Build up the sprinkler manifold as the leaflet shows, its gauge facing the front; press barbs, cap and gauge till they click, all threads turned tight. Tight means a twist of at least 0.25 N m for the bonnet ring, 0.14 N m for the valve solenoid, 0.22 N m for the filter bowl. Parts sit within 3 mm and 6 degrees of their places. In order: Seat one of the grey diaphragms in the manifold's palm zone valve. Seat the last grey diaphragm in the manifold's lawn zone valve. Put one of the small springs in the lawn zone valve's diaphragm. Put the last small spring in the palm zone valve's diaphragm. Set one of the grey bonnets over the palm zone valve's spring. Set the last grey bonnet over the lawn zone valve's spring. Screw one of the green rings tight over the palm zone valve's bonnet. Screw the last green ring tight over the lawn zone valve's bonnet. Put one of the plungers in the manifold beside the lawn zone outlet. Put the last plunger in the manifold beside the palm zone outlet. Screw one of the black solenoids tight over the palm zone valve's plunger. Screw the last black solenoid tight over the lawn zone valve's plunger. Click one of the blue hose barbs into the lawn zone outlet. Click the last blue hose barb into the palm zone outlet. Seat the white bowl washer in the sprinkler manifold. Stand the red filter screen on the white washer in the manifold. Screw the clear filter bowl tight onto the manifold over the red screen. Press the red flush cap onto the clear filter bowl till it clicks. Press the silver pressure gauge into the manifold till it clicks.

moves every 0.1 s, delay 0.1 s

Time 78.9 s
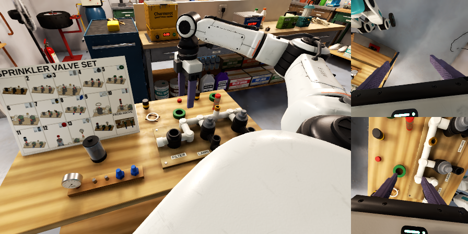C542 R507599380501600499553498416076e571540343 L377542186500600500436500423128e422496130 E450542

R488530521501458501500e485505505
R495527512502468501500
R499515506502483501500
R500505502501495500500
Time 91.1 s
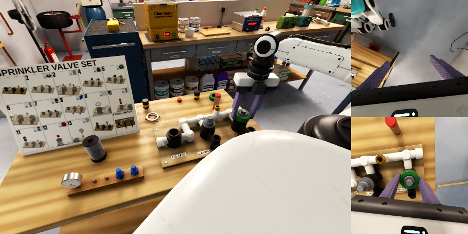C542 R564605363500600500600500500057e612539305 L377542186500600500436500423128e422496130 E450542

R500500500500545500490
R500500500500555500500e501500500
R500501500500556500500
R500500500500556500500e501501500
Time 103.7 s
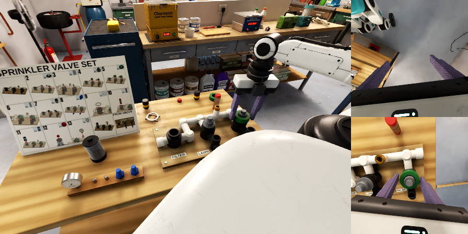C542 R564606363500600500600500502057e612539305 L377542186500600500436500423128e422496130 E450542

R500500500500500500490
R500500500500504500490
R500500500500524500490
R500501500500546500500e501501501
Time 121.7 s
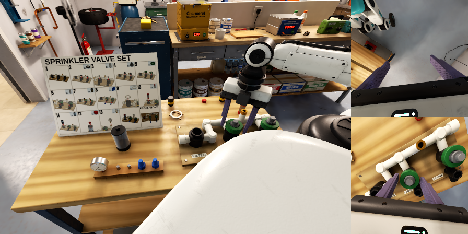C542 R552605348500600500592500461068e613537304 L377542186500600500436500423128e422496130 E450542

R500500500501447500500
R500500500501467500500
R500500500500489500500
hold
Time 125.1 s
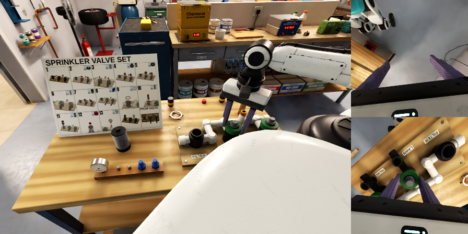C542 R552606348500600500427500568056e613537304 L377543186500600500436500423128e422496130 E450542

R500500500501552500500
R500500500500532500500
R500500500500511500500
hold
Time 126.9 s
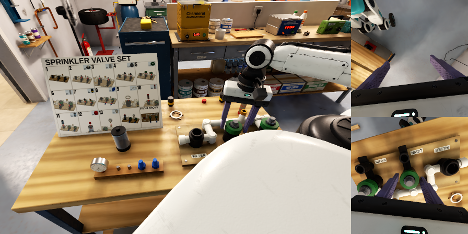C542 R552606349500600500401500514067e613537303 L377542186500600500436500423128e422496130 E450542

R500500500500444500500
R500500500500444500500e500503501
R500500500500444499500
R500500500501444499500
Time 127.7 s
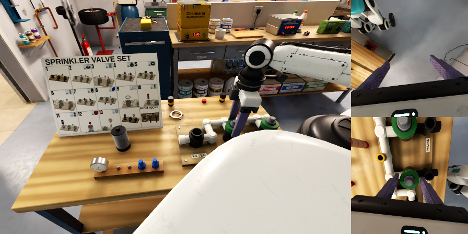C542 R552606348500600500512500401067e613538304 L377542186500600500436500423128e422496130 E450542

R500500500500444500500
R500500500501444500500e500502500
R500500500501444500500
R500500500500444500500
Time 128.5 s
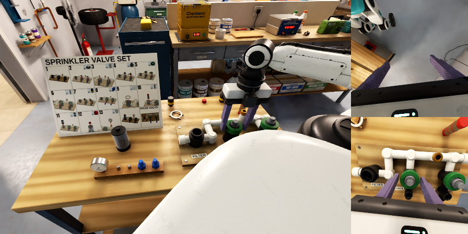C542 R552606349500600501599500514067e613538304 L377542186500600500436500423128e422496130 E450542

R500500500500499500500
hold
R500500500500500500460
R500500500500500500460
R500500500500500500460
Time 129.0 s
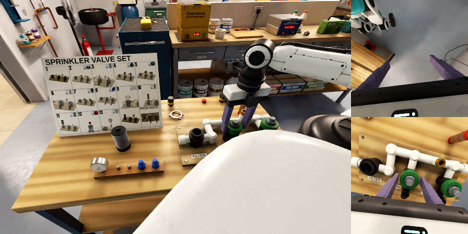C542 R552606348500600500597500523067e613538304 L377542186500600500436500423128e422496130 E450542

R500500500500500500460
R500500500500504500490
R500500500500524500490
R500500500500545500490e500503501
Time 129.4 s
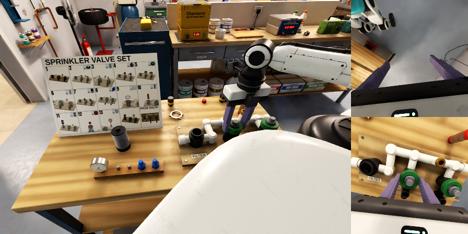C542 R552606348500600500599500516057e613537304 L377542186500600500436500423128e422496130 E450542

R500500500500554500500
R500500500500556500500
R500500500500556500500e500499500
R500500500500556501500
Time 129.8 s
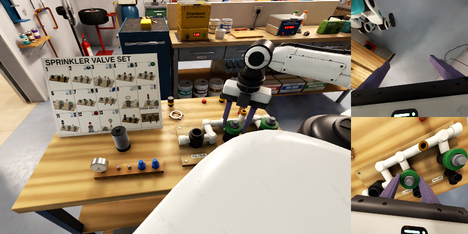C542 R552606348500600500585500447057e613538304 L377542186500600500436500423128e422496130 E450542

R500500500500556501500e500500499
R500500500500556500500
R500500500500556500500e500502501
R500500500500556501500
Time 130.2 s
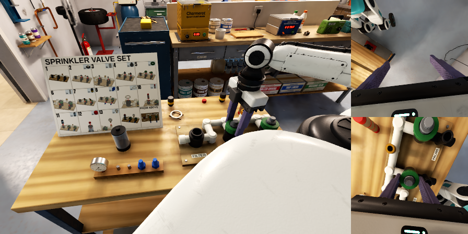C542 R552606348500600500516500401057e613537304 L377542186500600500436500423128e422496130 E450542

R500500500500556500500
R500500500500556500500e500501500
R500500500500556500500
R500500500500556500500
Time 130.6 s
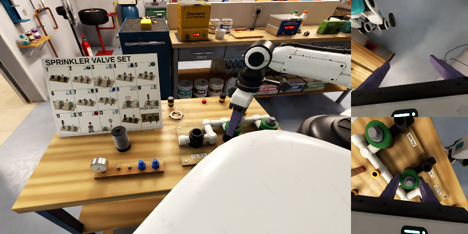C542 R552606348500600500435500424057e613538304 L377542186500600500436500423128e422496130 E450542

R500500500500556500500e501499499
R500500500500556500500
R500500500500556500500e500503501
R500500500500556500500
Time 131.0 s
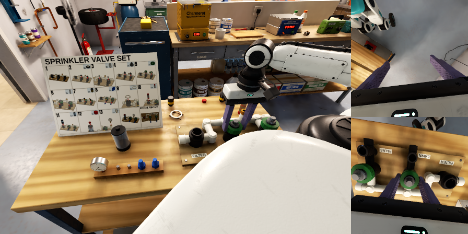C542 R552606348500600500400500499057e613536304 L377542186500600500436500423128e422496130 E450542

R500500500500556500500
R500500500500556500500e501501499
R500500500500556500500
R500500500500552500500
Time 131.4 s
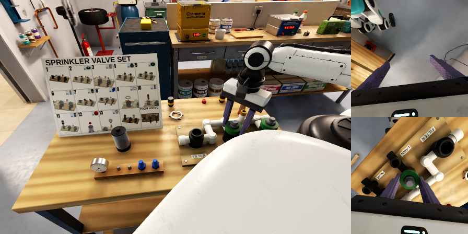C542 R552606348500600500434500575057e613538304 L377542186500600500436500423128e422496130 E450542

R500500500500532500500
R500500500500511500500
hold
hold
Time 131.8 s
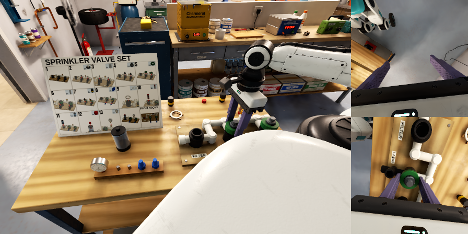C542 R552606348500600500478500598057e613537304 L377542186500600500436500423128e422496130 E450542

R500500500500500500511
hold
hold
hold
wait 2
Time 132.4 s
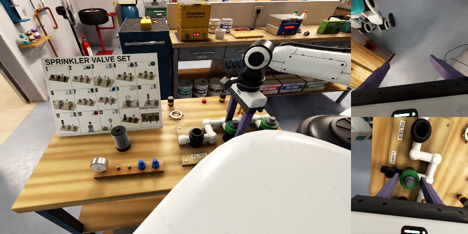C542 R552606348500600500479500598068e613537304 L377542186500600500436500423128e422496130 E450542

R500500500500496500500
R500500500500476500500e501502499
R500500500500455500500
R500500500500446500500e500502500
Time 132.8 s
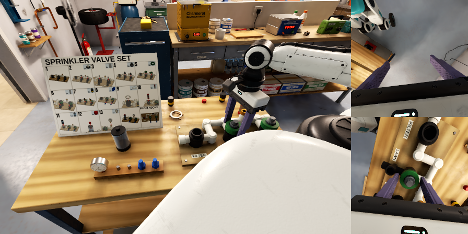C542 R552606348500600500455500589068e613537304 L377542186500600500436500423128e422496130 E450542

R499500500500444500500
R500500500500444500500e500501500
R500500500500444500500
R500500500500444500500e500503501
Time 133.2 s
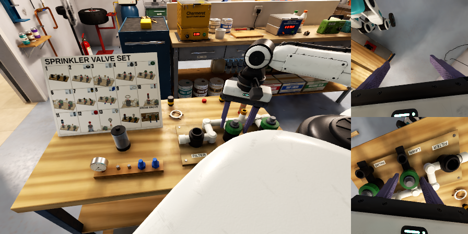C542 R552606348500600500403500524068e613537304 L377541186500600500436500423128e422496130 E450542

R500500500500444500500
R500500500501444500500
R500500500501444499500e500501500
R500500500500444499500
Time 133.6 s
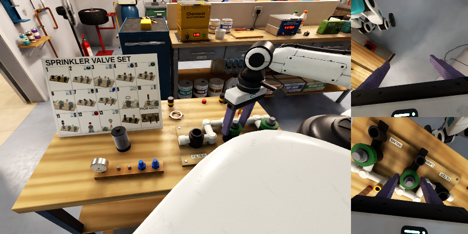C542 R552607348499600500418500442068e613538303 L377543186500600500436500423128e422496130 E450542

R500500500500445500500
R500500500500445500500e500500500
R500500500500444500500
R500500500500444500500e500503501
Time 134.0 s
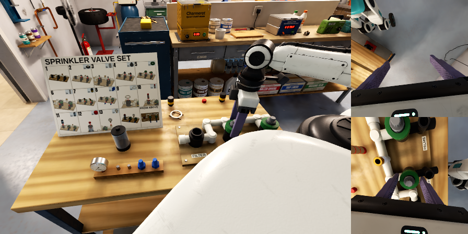C542 R552606348500600500501500400068e613537304 L377542186500600500436500423128e422496130 E450542

R500500500501444500500
R500500500501444500500
R501500500500444499500e500502501
R500500501500444500500
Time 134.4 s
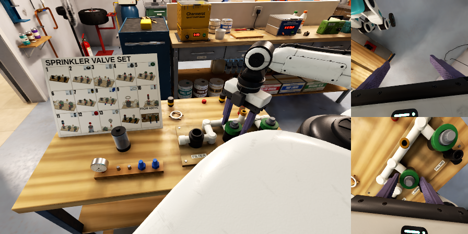C542 R552607348500600500569500428068e613538303 L377543186500600500436500423128e422496130 E450542

R500500500500444500500
R500500499501445500500e500500499
R499500500501448500500
R500500501500468500500
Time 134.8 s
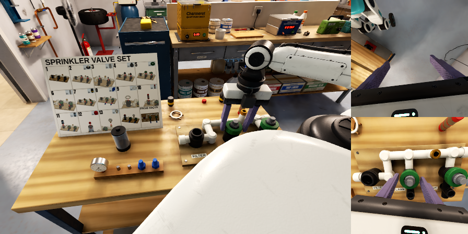C542 R552606348500600500600500504068e613538304 L377542186500600500436500423128e422496130 E450542

R500500500500489500500
hold
hold
R500500500500501500460
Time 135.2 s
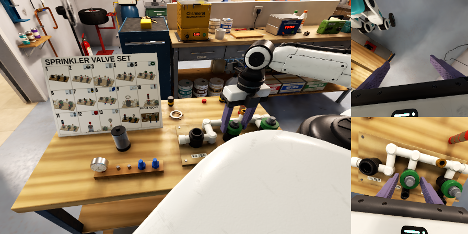C542 R552606348500600501597500523068e613537303 L377542186500600500436500423128e422496130 E450542

R500500500500500500460
R500500500500500500460
hold
R500500500500500500460
R500500500500500500490
R500500500500504500490
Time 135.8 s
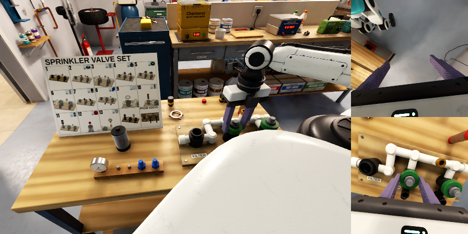C542 R552606348500600501597500523057e613537303 L377542186500600500436500423128e422496130 E450542

R500500500500524500490e500504501
R500500500500545500500
R500500500500554501500
R500500500500556501500e500499499
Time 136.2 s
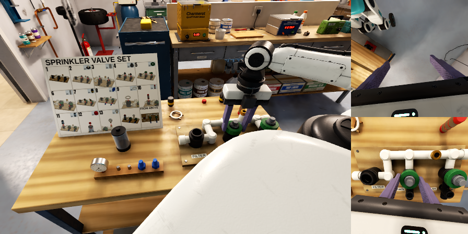C542 R552607348500600501597500477057e613538304 L377542186500600500436500423128e422496130 E450542

R500500500500556501500
R500500500500556501500e500503500
R500500500500556501500
R500500500500556501500
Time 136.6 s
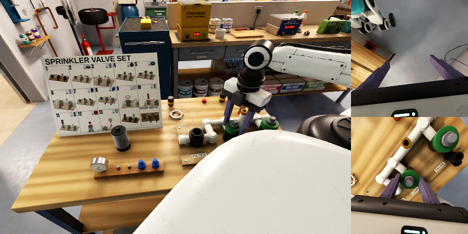C542 R552606348501600500555500417057e613538304 L377542186500600500436500423128e422496130 E450542

R500500500500556501500e501499498
R500500500500556501500
R500500500501556501500e501502498
R500500500501556500500
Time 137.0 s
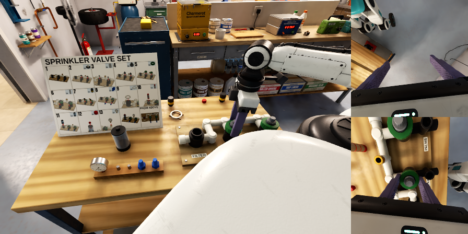C542 R552606348500600500473500404057e613537304 L377542186500600500436500423128e422496130 E450542

R500500500500556500500
R500500500500556500500e501500499
R500500500500556500500
R500500500500556500500e501501499
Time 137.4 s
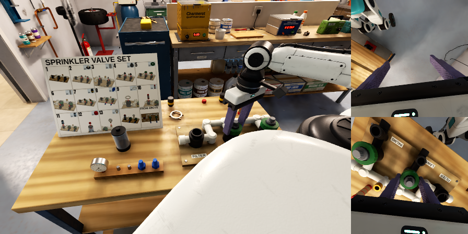C542 R552607348500600500405500468057e613537304 L377542186500600500436500423128e422496130 E450542

R500500500500556500500
R500500500500556500500e501500499
R500500500500556500500
R500499500500556500500e500501500
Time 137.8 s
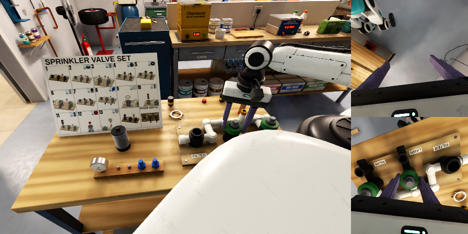C542 R552607348500600500409500541057e613537304 L377542186500600500436500423128e422496130 E450542

R500499500500556500500
R499499500500552500500e501503500
R500500500500534500500
R500500500500517500500
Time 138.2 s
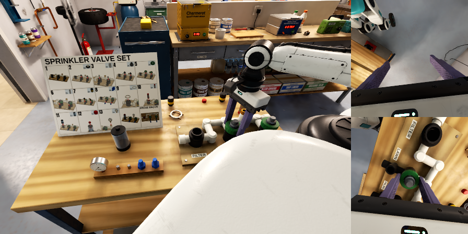C542 R552606348500600500464500593057e613537304 L377542186500600500436500423128e422496130 E450542

R500500500500506500500
hold
R500500500500502500511
hold
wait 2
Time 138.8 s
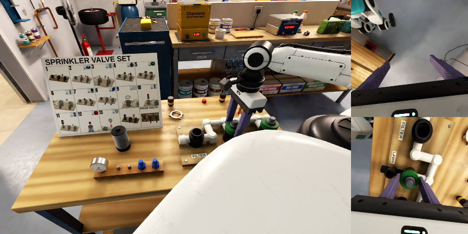C542 R552607348500600500476500597057e613538304 L377542186500600500436500423128e422496130 E450542

hold
hold
R500497500
R500486500
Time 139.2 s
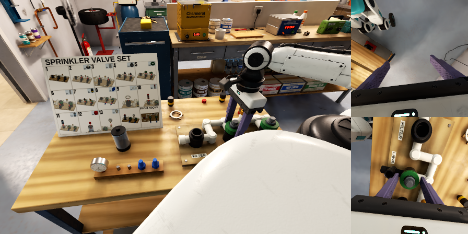C542 R552607348500600500478500598068e613538304 L377542186500600500436500423128e422496130 E450542

R500474500
R500473500
R497478499500497500500
R487486495500487500500
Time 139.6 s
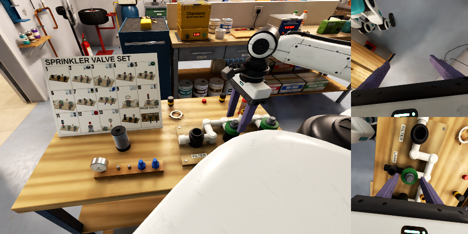C542 R552597348500600500478500597068e612537305 L377542186500600500436500423128e422496130 E450542

R474491490500477500500
R462494487500467500500
R453497484500460500500
R449499482500457500500
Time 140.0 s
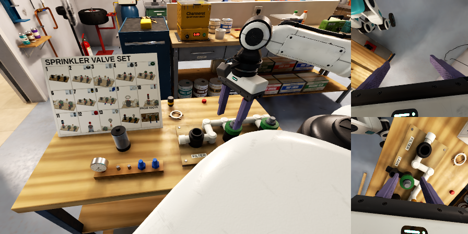C542 R542593345500600501447499585068e608537312 L377542186500600500436500423128e422496130 E450542

R449499482500456500500
R449501482500456500500
R449503482499457500500
R449504483499457500500
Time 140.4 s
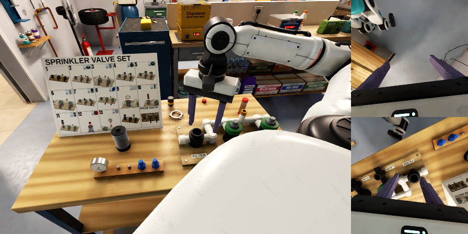C542 R516593335500600501403500525068e587538334 L377542186500600500436500423128e422496130 E450542

R449505484500457501500e448501530 Le500500500
R449506483500456501500e446499524
R449506483500456501500
R449509484500457501500
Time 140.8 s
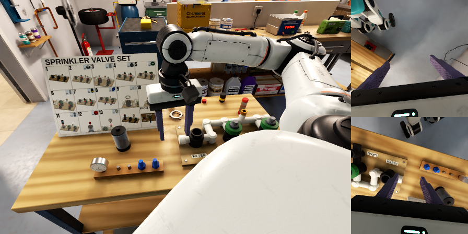C542 R493595328500600500409500459068e562539345 L377542186500600500436500423128e422496130 E450542

R449511484500457501500
R450513484500456501500
R451515485500456500500
R453516487501458501500e453504497
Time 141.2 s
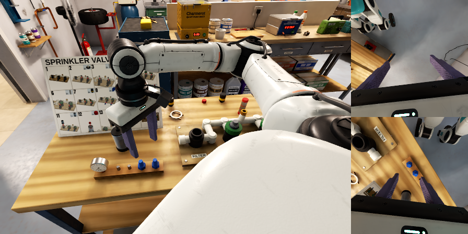C542 R474599321500600500447500415068e543542348 L377542186500600500436500423128e422496130 E450542

R458518488500463501500
R469517492500474501500
R480516495500486501500
R491510499501494501500
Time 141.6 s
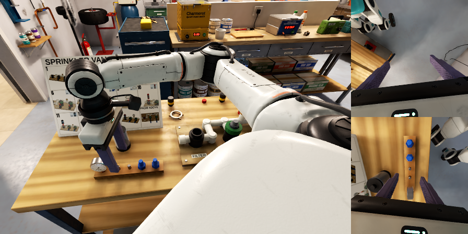C542 R456607316501600500499500400068e524545346 L377542186500600500436500423128e422496130 E450542

hold
hold
hold
hold
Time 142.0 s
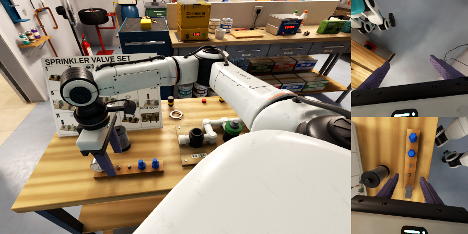C542 R454609315500600501505501400068e522546345 L377542186500600500436500423128e422496130 E450542

hold
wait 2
R501510500500500500460
R501520500500500500460
R501522500499500500460
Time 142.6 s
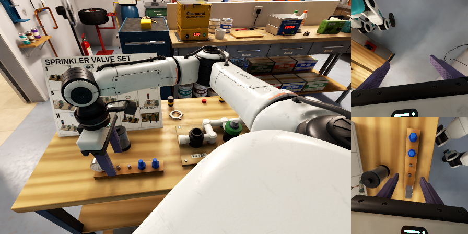C542 R454611315500600501505501400068e523546345 L377542186500600500436500423128e422496130 E450542

R500518500
R500510500500500500463
hold
R500500500
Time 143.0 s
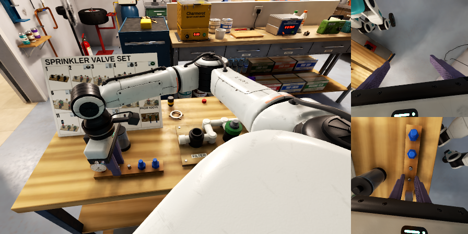C542 R454619315500600500505500400026e523550345 L377542186500600500436500423128e422496130 E450542

hold
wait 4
R500500499
hold
hold
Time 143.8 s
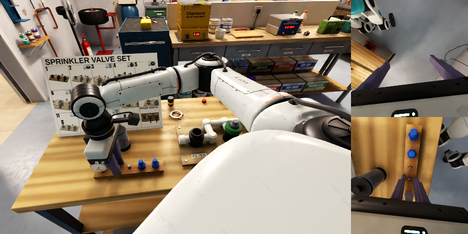C542 R454619315500600500505500400025e523550345 L377542186500600500436500423128e422496130 E450542

hold
R500500500500500500475
hold
hold
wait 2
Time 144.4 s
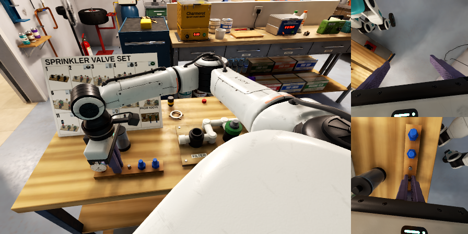C542 R454619315500600500505500400009e523550345 L377542186500600500436500423128e422496130 E450542

hold
R500495500
R500485500
R502479502
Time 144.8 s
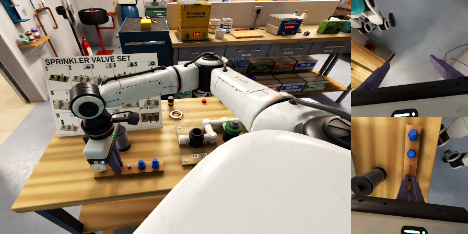C542 R454616315500600500505500400008e523549345 L377542186500600500436500423128e422496130 E450542

R506479506
R515478511500502500500
R526475515500504500500
R536475517500507500500e538487506
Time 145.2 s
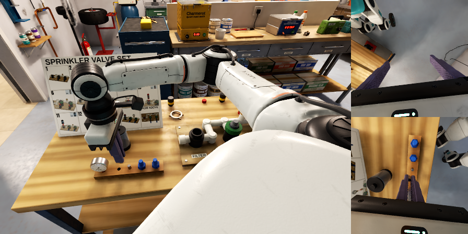C542 R461605320499600501501501400008e531545347 L377542186500600500436500423128e422496130 E450542

R542477517500509499500e545486505
R545481515499510499500
R548485513499510499500
R550488511500510499500
